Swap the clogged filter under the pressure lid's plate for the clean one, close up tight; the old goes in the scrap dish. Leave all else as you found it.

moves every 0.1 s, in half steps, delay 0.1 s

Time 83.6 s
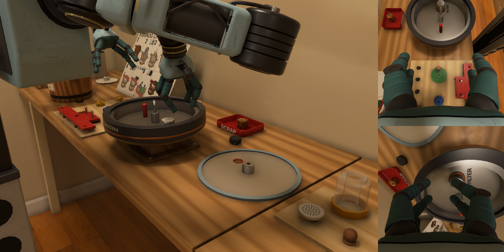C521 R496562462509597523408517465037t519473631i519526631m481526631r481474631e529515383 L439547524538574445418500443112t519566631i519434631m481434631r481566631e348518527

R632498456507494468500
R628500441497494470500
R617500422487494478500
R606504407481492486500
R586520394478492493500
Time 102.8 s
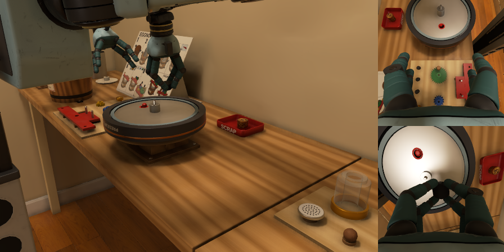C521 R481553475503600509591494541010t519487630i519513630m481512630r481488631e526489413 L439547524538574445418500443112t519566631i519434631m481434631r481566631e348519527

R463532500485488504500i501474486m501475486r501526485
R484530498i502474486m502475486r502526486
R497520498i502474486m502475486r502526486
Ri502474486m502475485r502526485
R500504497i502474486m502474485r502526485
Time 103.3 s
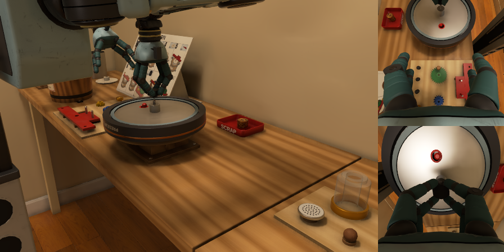C521 R474558476500600500588500548010t519487630i519513630m481512630r481488631e523491418 L439547525538574445418500443112t519566631i519434631m481434631r481566631e348519527

Ri502474486m502475486r502526485
Ri502474486m502475486r502526485
Ri502474486m502475486r502526485
R501498496i502474486m502475486r502526485
Ri502474486m502475486r502526485
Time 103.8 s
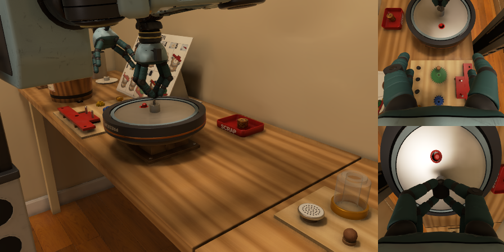C521 R474558476500600500588500548010t519487630i519513630m481512630r481488631e523492418 L439547524538574445418500443112t519566631i519434631m481434631r481566631e348519527

Ri502474486m502475486r502526485
Ri502474486m502475486r502526485
Ri502474486m502475486r502526485
R500500497i502474486m502475486r502526485
R501508496i502474486m502475486r502526485
R499516494i502474486m502475486r502526485
R499524494i502474486m502475486r502526485
R501524496i502474486m502475486r502526485
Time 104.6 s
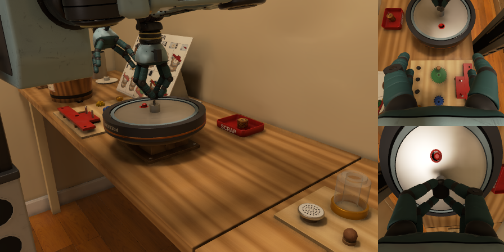C521 R474559475500600500588500548010t519487630i519513630m481512630r481488631e523492418 L439547524538574445418500443112t519566631i519434631m481434631r481566631e348519527

Ri502474486m502475486r502526485
R500508497i502474486m502475486r502526485
Ri502474486m502475486r502526485
Ri502474486m502475486r502526485
Ri502474486m502475486r502525486
Ri502474486m502475486r502525486
R500502497500522500500i502474486m502475486r502525486
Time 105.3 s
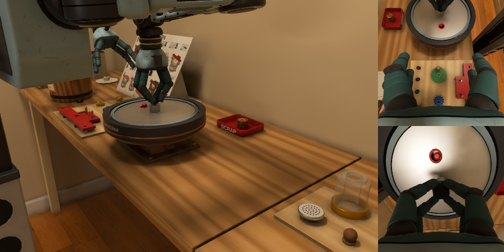C521 R474562475500600500588500548010t519487630i519513630m481512630r481489630e523494418 L439547524538574445418500443112t519566631i519434631m481434631r481566631e348519527

R500502497500562500500i502474486m502475486r502525486
R500504497500600500500i502474486m502475486r502525486
R501504496500624500500i502474486m502475486r502525486e500500500
R501504496500632500500i502474486m502475486r502525486
R501502496500634500500i502474486m502475486r502525486
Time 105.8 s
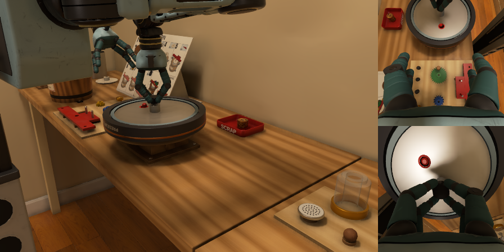C521 R474562475500600500600500496010t519487630i519513630m481512630r481489630e523494418 L439547524538574445418500443112t519566631i519434631m481434631r481566631e348519527

R501502496500634500500i502474486m502475486r502525485
R501502496500634500500i502474486m502475486r502525485
R501502496500636500500i502474486m502475486r502525485
R501502496500636500500t498515493i502474486m502475486r502525486
R501502496500636500500i502474486m502475486r502526486
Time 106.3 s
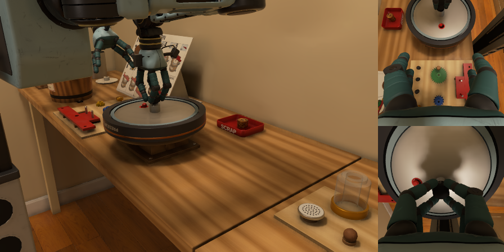C521 R474562475500600500555500416010t519487630i519513630m481512630r481488630e523495418 L439547525538574445418500443112t519566631i519434631m481434631r481566631e348519527

R501502496500634500500i502475486m503475486r502526486
R501502496500634500500i503475486m503475486r503526486e498504503
R501502496500634500500i503475486m503475486r503526485
R501502496500634500500i503475486m503475486r503526485
R501502496500634500500i503475486m503475486r503526485
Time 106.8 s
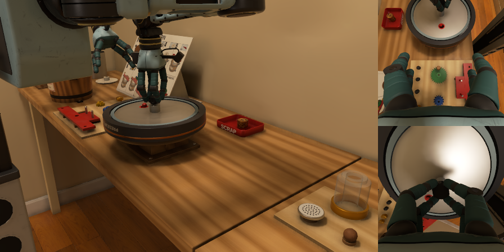C521 R474562475500600500464500407010t519486630i519513630m481512630r481488630e524496418 L439547525538574445418500443112t519566631i519434631m481434631r481566631e348518527

R501502496500634500500i503475487m503475486r503526486
R501502496500634500500i503475487m503475486r503526486e499506502
R501502496500636500500i503475487m503475486r503526486
R502502494500636500500i503475487m503475486r503526486
R502502494500634500500i503475487m503475486r503526486
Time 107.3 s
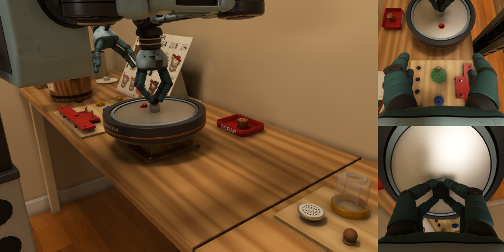C521 R474562476501600500403501476010t519486630i519513630m481512630r481488630e524497418 L439547525538574445418500443112t519566631i519434631m481434631r481566631e348518527

R502502494500634500500i503475487m503475486r503526486e501504498
R501502496502612501500i503475486m503475486r503525485
R499502494502572501500i503475486m503475486r503525486
Ri503475486m503475486r503525486
Ri503475486m503475486r503525486
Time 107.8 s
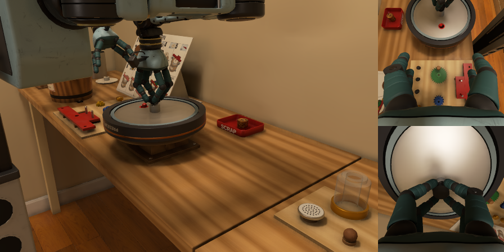C521 R474563476500600501414500551010t519487630i519513630m481512630r481489630e524498418 L439547524538574445418500443112t519566631i519434631m481434631r481566631e348519527

Ri503475486m503475486r503525486
Ri503475486m503475486r503525486
Rt499512495i502481490m502480490r502520490
R499502494500496500500t500504498i501493497m501493497r501507497
R499502494500490500500t500499500i500501500m500501500r500499500
R499502494500474500500t500497500i500503500m500502500r500497500
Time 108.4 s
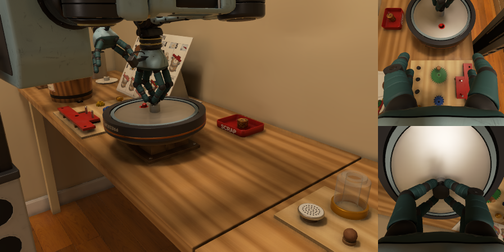C521 R474562476500600501414500551012t519486630i519514630m481514631r481487631e524498418 L439547525538574445418500443112t519566631i519434631m481434631r481566631e348519527

R499502494498454499500t500495500i500504500m500504500r500496500
R501502496498420499500t500491501i500507500m500508500r500491500
R501502496498390499500i500508500m500509500r500490500
R500500497500370500500t500497501i500505501m500509500
R500498497500362500500m500503500r500497500
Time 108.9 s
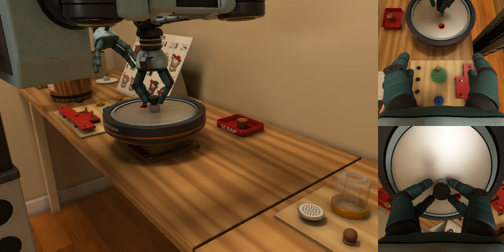C521 R474563475500600500400500495030t519477631i519523631m481524631r481476631e524497418 L439547524538574445418500443112t519566631i519434631m481434631r481566631e348519527

R500498497500360500500m500499500r500501500
R500498497500360500500r500501500
R500500497500360500500e500488503
R500500497500358500500
R500500497500358500500
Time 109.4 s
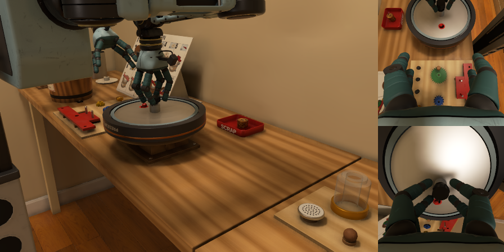C521 R474563475500600500451500413030t519477631i519524631m481523631r481477631e523496418 L439547524538574445418500443112t519566631i519434631m481434631r481566631e348519527

R500500497500358500500
R500498497500360500500
R500498497500360500500
R500498497500360500500
R500500497502358501500
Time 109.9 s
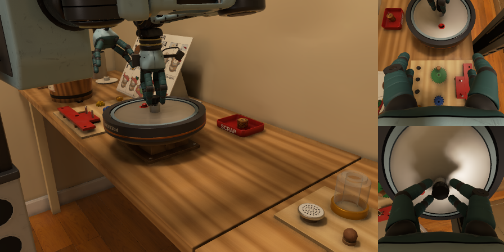C521 R474563475500600499538499408030t519477631i519524631m481523631r481477631e523495418 L439547524538574445418500443112t519566631i519434631m481434631r481566631e348519527

R500500497502358501500
R500500497502358501500e501494498
R500500497500360500500
R501500498500360500500
R500500497500360500500
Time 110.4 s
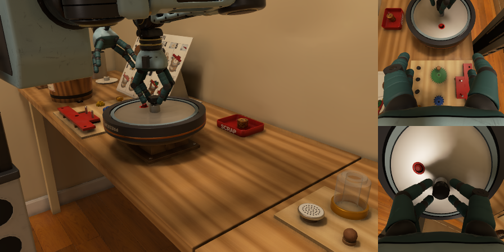C521 R474563475500600500599500483030t519477631i519524631m481523631r481477631e523494418 L439547524538574445418500443112t519566631i519434631m481434631r481566631e348518527

R500500497500358500500
R501498496500358500500
R501500496500358500500
R500500497500360500500
R500500497502360501500e500490500
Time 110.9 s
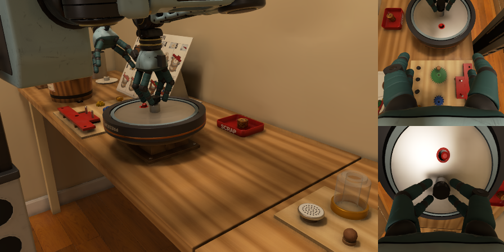C521 R474563475500600500566500575030t519477631i519524631m481523631r481477631e523494418 L439547524538574445418500443112t519566631i519434631m481434631r481566631e348518527

R500498497502360501500
R500498497500360500500
R500500497500358500500
R501500498500366500500
R501500498500404500500
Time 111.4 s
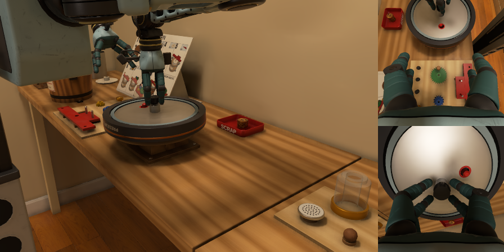C521 R474563475500600500473500596030t519477631i519524631m481523631r481477631e523492418 L439547524538574445418500443112t519566631i519434631m481434631r481566631e348518527

R500498497500448500500
R500498497
hold
hold
hold
R500500497500504500500t500505500i500494499m500496500r500504500
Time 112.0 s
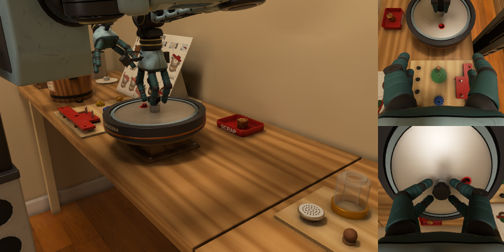C521 R474563475500600500443500582030t519477631i519524631m481523631r481477631e523492419 L439547524538574445418500443112t519566631i519434631m481434631r481566631e348518527

R500500497500508500500
R500500497500510500500t500505500i500494500m500496500r500504500
R500498497500514500500t500505500i500495500m500496500r500504500
R500498497500528500500t500505500i500496500m500496500r500504500
R500500497500546500500t500505500i500495500m500496500r500504500
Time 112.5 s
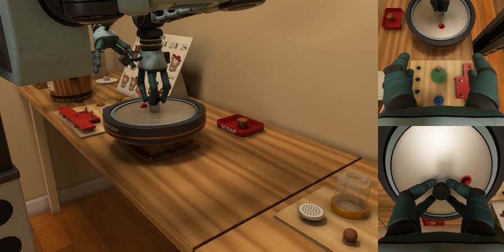C521 R474563475500600500449500586016t519484631i519517631m481518631r481482631e523492419 L439547524538574445418500443112t519566631i519434631m481434631r481566631e348518527

R501500496501580498500t499500500i500501500m500501500r500504500
R501500496501608498500i500501500r500504500
R501500496500630500500t500506498i500493497m500492497r500505498
R501500498502638501500t500511496i500485494m500483494r500511496
R501500498502640501500t500514494i500479491m500478491r500516493
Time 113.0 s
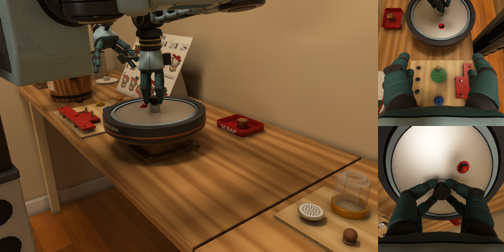C521 R474563475500600500512500599013t519487631i519515631m481518631r481486631e523493418 L439547524538574445418500443112t519566631i519434631m481434631r481566631e348518527

R502498497500640500500m500480492r500517492
R501498496500640500500
R501498496500640500500e500498503
R501498496500640500500
R501498496500640500500
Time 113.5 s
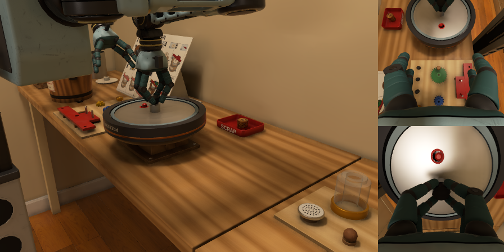C521 R474563475500600500590500544008t519488630i519513630m481514630r481487630e523495418 L439547525538574445418500443112t519566631i519434631m481434631r481566631e348518527

R501498496500642500500
R501498496500642500500
R501498496500642500500
R501498496500640500500
R499498494501640498500
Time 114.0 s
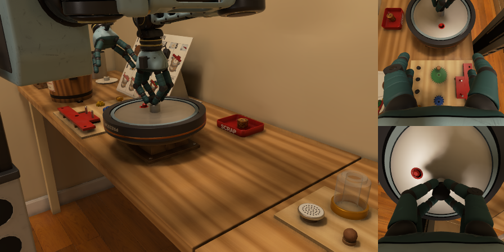C521 R474563475500600500585500447008t519488630i519512630m481514630r481487630e524495418 L439547525538574445418500443112t519566631i519434631m481434631r481566631e348518527

R499498494501640498500
R499498494500640500500
R499498494500640500500
R499498494500640500500e499504502
R500498497500640500500
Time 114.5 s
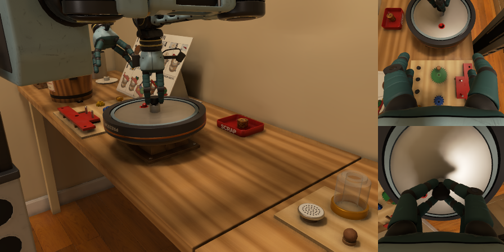C521 R474563475500600500501500400008t519488630i519512630m481514630r481487630e524497417 L439547525538574445418500443112t519566631i519434631m481434631r481566631e348518527

R500498497500640500500
R500498497500640500500
R500498497500640500500
R500498497500640500500
R500498497500642500500e500504500
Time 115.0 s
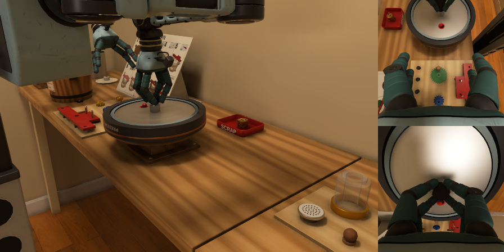C521 R474563475500600500417500445008t519488630i519512630m481514630r481487630e524499418 L439547524538574445418500443112t519566631i519434631m481434631r481566631e348518527

R501498496500642500500
R500498497500640500500
R501498496500632500500
R501498496502596501500
hold
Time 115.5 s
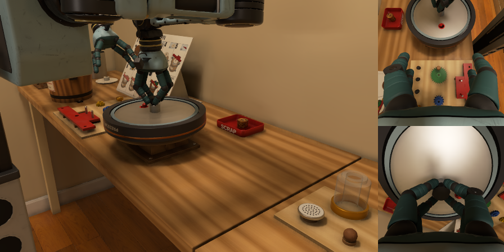C521 R474564475500600500408501539008t519488630i519512630m481514630r481487630e523500417 L439547525538574445418500443112t519566631i519434631m481434631r481566631e348518527

hold
R500498497500504500500
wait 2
Rt499507498i500489496m500489496r500510496
R500498497500498500500t499506498i500491496m500491496r500509496
R500498497500494500500t499499500i500498499m500498499r500501499
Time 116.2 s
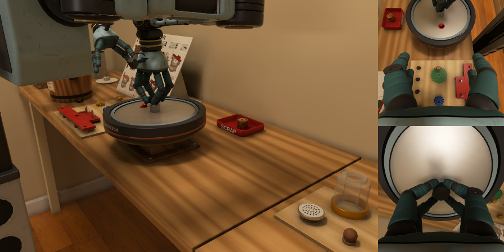C521 R474564475500600500414500552008t519488630i519513630m481514630r481487630e523501417 L439547524538574445418500443112t519566631i519434631m481434631r481566631e348518527

R500498497500482500500t499492500i500507500m500505500r500494500
R500498497500466500500t500490501i500510501m500508501r500491501
R501498496500438500500t500490501i500510501m500508501r500491501
R501500496500406500500t500495500
R500500497500380500500i500502500m500502500r500498500
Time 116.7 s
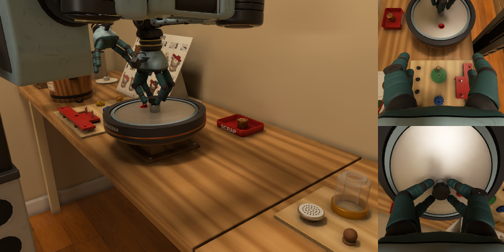C521 R474563475500600500407500536027t519478631i519521631m481521631r481479631e523501417 L439547524538574445418500443112t519566631i519434631m481434631r481566631e348518527

R500500497500366500500
R500498497500360500500t500501500
R500498497500358500500
R500498497500358500500
R500500497500358500500e502482501
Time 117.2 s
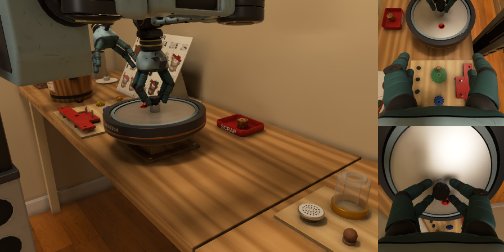C521 R474563475500600500415500448030t519477631i519523631m481523631r481476631e524499417 L439547524538574445418500443112t519566631i519434631m481434631r481566631e348518527

R500500497500360500500
R500500497500360500500
R500498497500360500500
R500498497502358501500
R500498497502358501500
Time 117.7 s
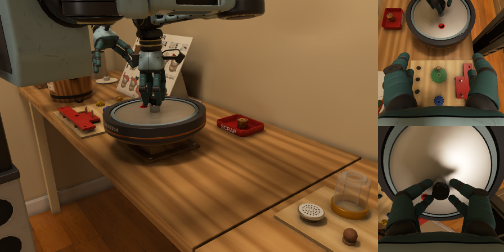C521 R474563475500600499498499400030t519477631i519523631m481523631r481477631e523497418 L439547525538574445418500443112t519566631i519434631m481434631r481566631e348518527

R500498497502360501500
R500500497500360500500
R500500497501360498500
R500500497501358498500
R500498497500358500500
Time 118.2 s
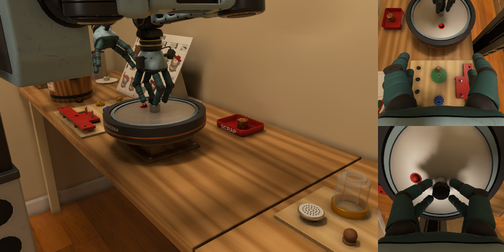C521 R474563475500600500584500445030t519477631i519523631m481523631r481477631e523496418 L439547524538574445418500443112t519566631i519434631m481434631r481566631e348518527

R501498496500360500500
R502498497500360500500e500488503
R501500498500360500500
R500500497500358500500
R500500497500358500500
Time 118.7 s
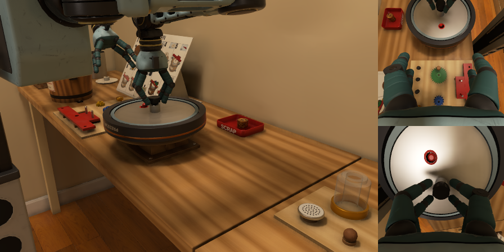C521 R474563475500600500591500542030t519477631i519523631m481523631r481477631e523494418 L439547524538574445418500443112t519566631i519434631m481434631r481566631e348518527

R500498497500358500500
R500498497500360500500
R500498497500360500500
R500500497500360500500
R500500497500360500500
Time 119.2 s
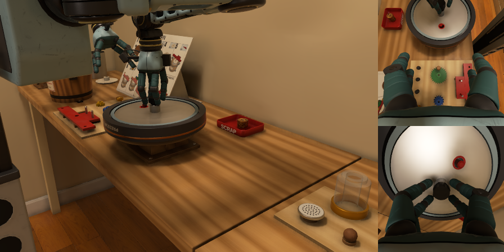C521 R474563475500600500503500600030t519477631i519523631m481523631r481477631e523493418 L439547524538574445418500443112t519566631i519434631m481434631r481566631e348518527

R500500497500384500500
R500498497500426500500
hold
hold
R500500497500498500500
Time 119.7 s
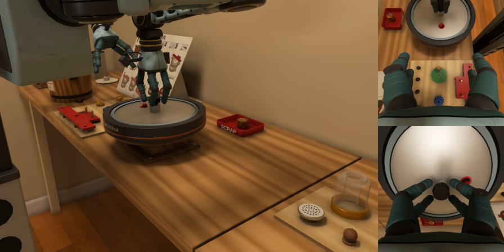C521 R474563475500600500445500583030t519477631i519523631m481523631r481477631e523493418 L439547524538574445418500443112t519566631i519434631m481434631r481566631e348518527

hold
hold
R500498497500504500500t500505500i500495500m500495500r500505500
R502498497500508500500
R502498497500512500500t500505500i500495500m500495500
R502500497500514500500t500505500i500495500m500495500r500505500
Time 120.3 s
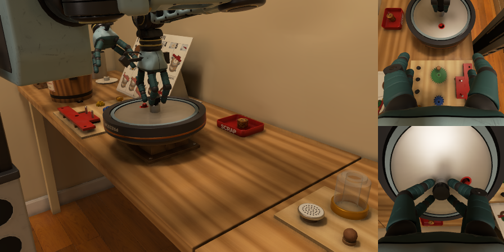C521 R474563475500600500446500584022t519481631i519520631m481520631r481480631e523493418 L439547524538574445418500443112t519566631i519434631m481434631r481566631e348518527

R500500497500528500500t500505500i500495500m500495500r500505500
R500500497500546500500t500505500i500499500m500499500r500505500
R500500497500580500500t500499500r500505500
R500500497500608500500t500503499i500494498m500494498r500504499e499498502
R500500497500630500500t500508497i500487495m500486495r500511496
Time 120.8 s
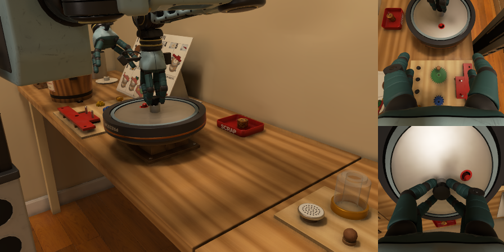C521 R474563475500600500475500597016t519485631i519517631m481518632r481485631e523493418 L439547524538574445418500443112t519566631i519434631m481434631r481566631e348518527

R500500497500638500500t500513495i500480492m500479492r500517492
R500500497500640500500t500512494i500480491m500480491r500518491
R501498496501640498500t500512495m500481492r500518491
R501498496501640498500m500482492
R501498496500640500500
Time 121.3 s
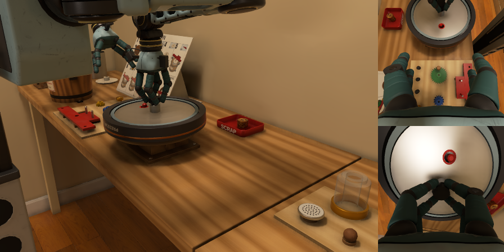C521 R474564475500600500566500575009t519488630i519514630m481514631r481487630e523494418 L439547525538574445418500443112t519566631i519434631m481434631r481566631e348518526

R501498496502640501500i500481492
R501498496502640501500
R501498496500640500500e498502503
R500498497500640500500
R500498497500640500500
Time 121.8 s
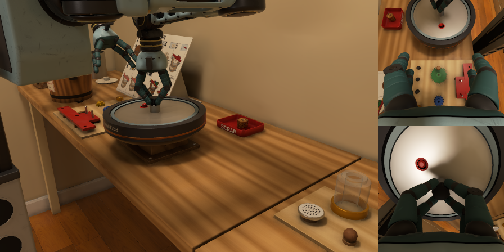C521 R474564475500600500599500485009t520488630i519513631m481513630r481487630e524495418 L439547525538574445418500443112t519566631i519434631m481434631r481566631e348518527

R501498496500640500500
R501498496500640500500
R501498496500640500500
R500498497500640500500
R500498497500640500500
